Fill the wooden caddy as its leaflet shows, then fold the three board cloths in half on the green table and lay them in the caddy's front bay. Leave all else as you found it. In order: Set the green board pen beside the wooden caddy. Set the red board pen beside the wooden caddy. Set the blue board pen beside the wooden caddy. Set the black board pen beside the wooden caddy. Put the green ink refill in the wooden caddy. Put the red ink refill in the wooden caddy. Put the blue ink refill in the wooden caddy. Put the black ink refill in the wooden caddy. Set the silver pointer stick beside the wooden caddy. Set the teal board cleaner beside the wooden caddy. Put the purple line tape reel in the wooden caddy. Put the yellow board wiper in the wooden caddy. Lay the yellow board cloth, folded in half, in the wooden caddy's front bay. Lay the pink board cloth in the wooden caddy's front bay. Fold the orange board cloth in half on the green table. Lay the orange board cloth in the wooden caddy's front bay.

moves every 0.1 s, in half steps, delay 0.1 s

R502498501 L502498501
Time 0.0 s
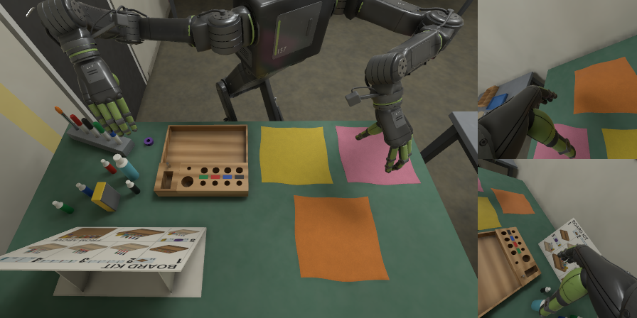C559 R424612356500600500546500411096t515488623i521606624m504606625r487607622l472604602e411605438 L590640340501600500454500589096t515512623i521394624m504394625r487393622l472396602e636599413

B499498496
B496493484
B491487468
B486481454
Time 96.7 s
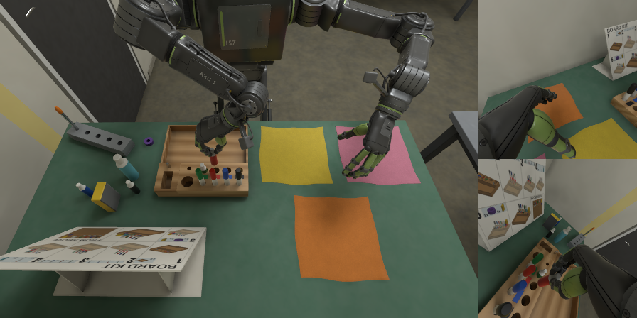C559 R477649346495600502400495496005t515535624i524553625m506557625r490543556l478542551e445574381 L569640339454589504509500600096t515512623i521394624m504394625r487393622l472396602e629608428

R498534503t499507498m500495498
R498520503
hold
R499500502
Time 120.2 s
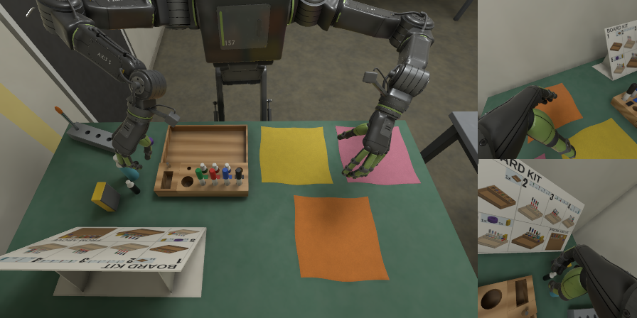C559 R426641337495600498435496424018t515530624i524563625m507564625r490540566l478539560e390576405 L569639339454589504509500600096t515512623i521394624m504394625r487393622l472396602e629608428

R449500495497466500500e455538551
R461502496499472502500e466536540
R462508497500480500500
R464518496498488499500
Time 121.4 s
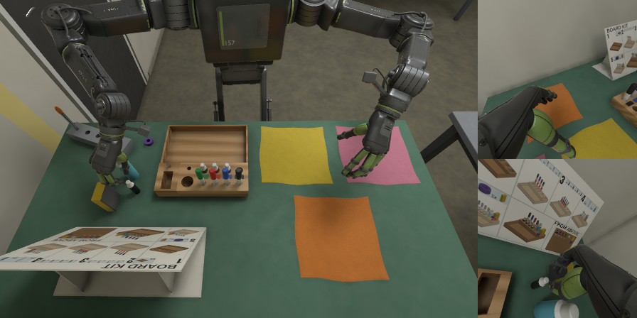C559 R406659334496600496458495410018t515530624i524563625m507564625r490540566l478539560e376592420 L569640339454589504509500600096t515512623i521394624m504394625r487393622l472396602e629608428

hold
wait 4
R502496501
hold
R503498502
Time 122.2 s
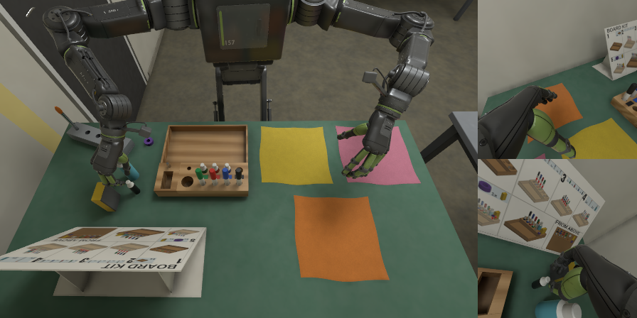C559 R407660334496600496458495410018t515530624i524563625m507564625r490540566l478539560e376594419 L569640339454589504509500600096t515512623i521394624m504394625r487393622l472396602e629607428

hold
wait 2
R499500502t500496500i500504500m500504500
R499504502
R499512502
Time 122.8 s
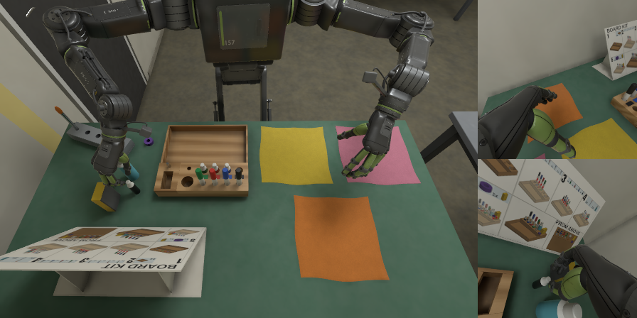C559 R407660334496600496458495410020t515530624i524564625m507564625r490540566l478539560e376594419 L569640339454589504509500600096t515512623i521394624m504394625r487393622l472396602e629607428

R499518502
R500524503
R500526503
R500524503
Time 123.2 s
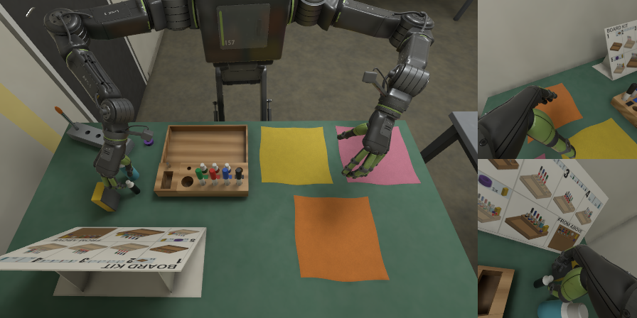C559 R407665334496600496458495410026t515526624i524567625m507568625r490540566l478539560e376595418 L569640339454589504509500600096t515512623i521394624m504394625r487393622l472396602e629607428

R499520502
R500514500
R502508501
hold
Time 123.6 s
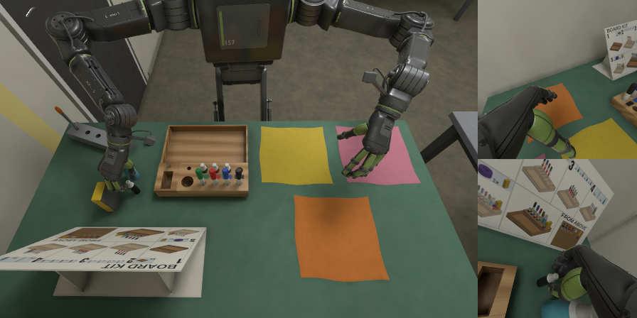C559 R407670334496600496458495410026t515526624i524567625m507568625r490540566l478539560e377597417 L569640339454589504509500600096t515512623i521394624m504394625r487393622l472396602e629607428

hold
hold
Rt500506500i500496500m500495500
hold
Rt500506500i500496500m500495500
